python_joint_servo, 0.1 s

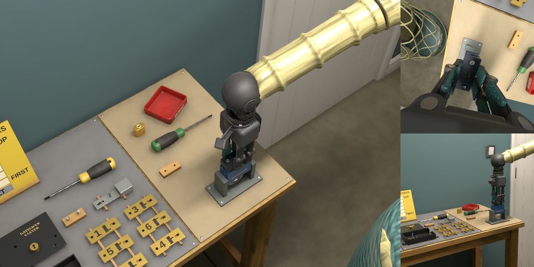R joints 112 7 76 111 -73 -73 -10, 523 211 139, 0 -1 -100, 95 32 0, 32. Torso joints 611. Camera -180 530 1262, 57 -18 -80, -31 -95 0
arm.servo_j([1.959, 0.121, 1.332, 1.934, -1.266, -1.277, -0.180])
arm.gripper.move(0.032)
torso.move(0.611)

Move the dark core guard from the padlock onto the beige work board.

arm.servo_j([1.970, 0.125, 1.352, 1.928, -1.247, -1.297, -0.164])
arm.gripper.move(0.016)
